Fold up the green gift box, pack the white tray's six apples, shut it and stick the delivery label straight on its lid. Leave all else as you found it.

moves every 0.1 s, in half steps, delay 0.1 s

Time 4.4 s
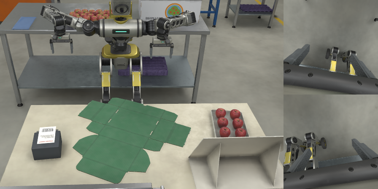C535 R378734705500600500400500492110e344689768 L536721676500600500400500492110e581679731

hold
R500496500 L500496500
R500488500e500488500 L500488500e500488500
R500476500e500474500 L500476500e500474500
R500466500e500462500 L500466500e500464500
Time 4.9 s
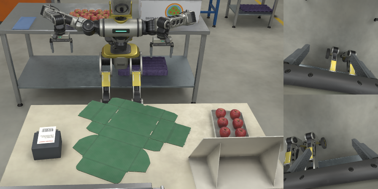C535 R378731705500600500400500492110e344686768 L536718676500600500400500492110e581676731

R500456500e500460500 L500456500e500460500
R500448500e500460497 L500448500e497456500
R500454500e499462499 L500454500e500458500
R500458500e500458500 L500458500e500458500
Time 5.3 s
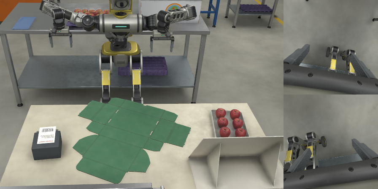C535 R378720705500600500400500492110e344678768 L536708676500600500400500492110e581667731

R500460500e500458500 L500460500e500458500
R500458500e500458500 L500458500e500458500
R500458500e500458500 L500458500e500458500
R500458500e500458500 L500458500e500458500
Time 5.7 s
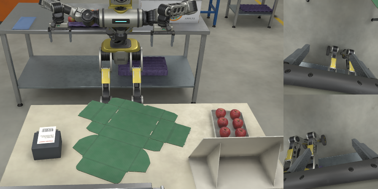C535 R378711705500600500400500491110e344668768 L537699676500600500400500492110e581657731

R500458500e500458500 L500458500e500458500
R500458500e500458500 L500458500e500458500
R500460500e500458500 L500460500e500458500
R500460500e500458500 L500460500e500458500
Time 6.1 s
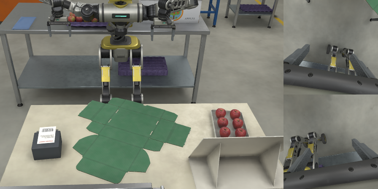C535 R378701705500600500400500492110e344659768 L537689676500600500400500492110e581648731

R500460500e500458500 L500460500e500458500
R500460500e500458500 L500458500e500458500
R500458500e500458500 L500458500e500458500
R500462500e500458500 L500462500e500460500
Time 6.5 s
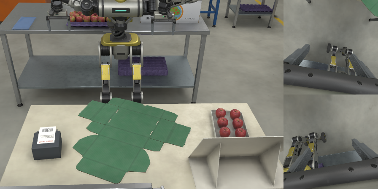C535 R378693705500600500400500491110e343650768 L536681676500600500400500492110e581639731

R500472500e501458501 L500472500e503464500
R500484500e501472501 L500484500e503478500
hold
hold
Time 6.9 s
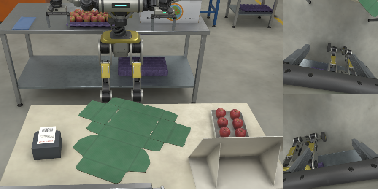C535 R378689705500600500400500492110e344644768 L536677676500600500400500492110e581634731

hold
hold
hold
B502500503
B510500515
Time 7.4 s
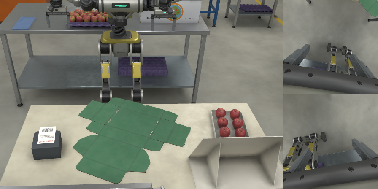C535 R378689705500600500400500491110e344644768 L537677676500600500400500491110e581634731

B522501532
R503500494 L503502497 B534501549
B541502559
B543502561
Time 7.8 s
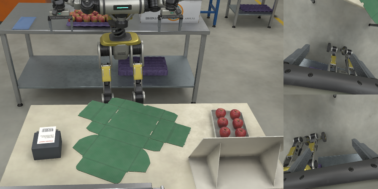C535 R390689681500600500402500478110e348644738 L551677673500600500402500478110e588634734

B539502556
B531502545
B519501529
B508500510
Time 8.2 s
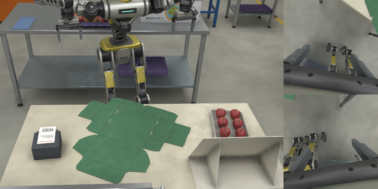C535 R406689657500600500406500465110e356644708 L567677671500600500406500465110e595634737

R496500504 L496498501 B508500496
B518500488
B532500483
B545499478
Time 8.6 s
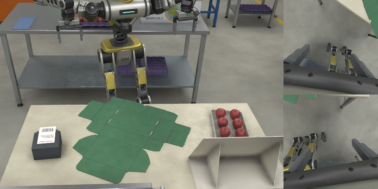C535 R406689652500600499405500468110e358644705 L567677662500600499405500468110e597634727

R500500497 B554498473
R499500499 B560498470
B563498469
B563499469
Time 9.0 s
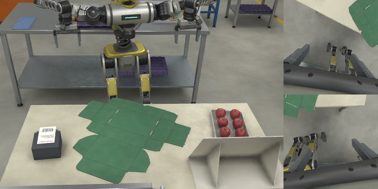C535 R405689632500600500403500477110e362644691 L567677626500600500403500477110e602634692

B561499470
B556498472
B548498475
L499498501 B538499480
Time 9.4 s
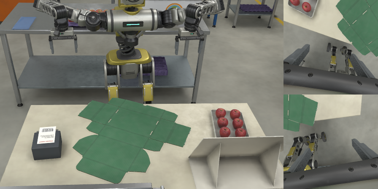C535 R403689617500600500401500484110e365644678 L564677599500600500401500484110e604634658

B527500486
L501498504 B514500493
hold
hold
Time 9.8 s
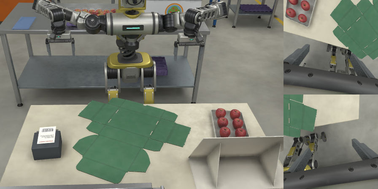C535 R402689612500600500401500487110e366644673 L562677589500600500401500487110e605634647

hold
R501500499
hold
hold
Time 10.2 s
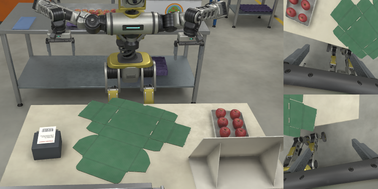C535 R402689612500600500401500487110e366644674 L562677590500600500401500487110e605634647

hold
R506498495497506494500 L499502496
R513496485496514487500 L497504494
R524490473494528473500 L495508491497502500500
R533484459492540461500 L494510487
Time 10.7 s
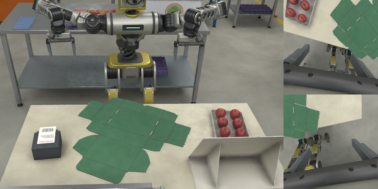C535 R405688609510599497401510498110e365645673 L562678589500600499401500488110e604634647

R538474447491550451500 L492510485497502500500
R539464435493558444500 L492512483494502500500
R533452429497560440500 L491514478494502500500
R525444429499560439500 L490516477496502501500
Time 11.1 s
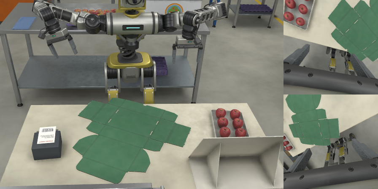C535 R413680596544588481420548535110e364648672 L560680585500600496401500489110e603635644

R514438426500560438500 L488518475494504500500
R505434425502558436500 L487518477494504500500
R495432426506556435500 L487518477494502500500
R482428427509554432500 L488518475494502500500
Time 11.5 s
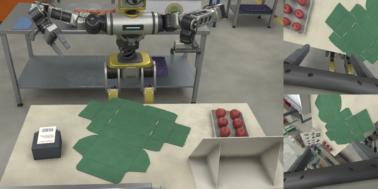C535 R415666580567561457472573562110e364650672 L557684580500600492400499491110e601636641

R471426429511552431500 L488518475494504500500
R462428432509550430500 L491518475494504500500
R454430434511546428500 L488516475494502500500
R445434436512544427500 L488518475494502500500
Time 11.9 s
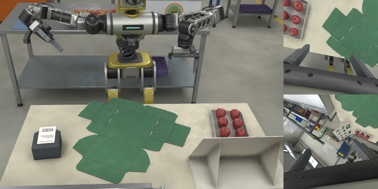C535 R405648563569524432543562566110e363653671 L555689574500599488400499494110e600637637

R438440440514540426500 L488518475494504500500
R433444444514538426500 L490518477496504501500e489500488
R430454450515534427500 L488518475496504501500
R430464455514530428500 L488516475494502500500
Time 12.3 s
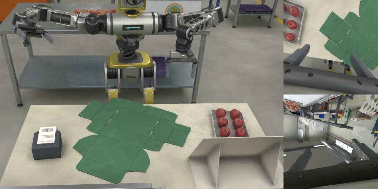C535 R392638553557500418580525555110e363655668 L552692569499599485400499497110e597638634

R429472457514528428500 L488518475494502500500
R423478456514526423500 L488518475493502501500
R420488456514526417500 L488518475493504501500
R420498456514524414500 L488516475494504500500
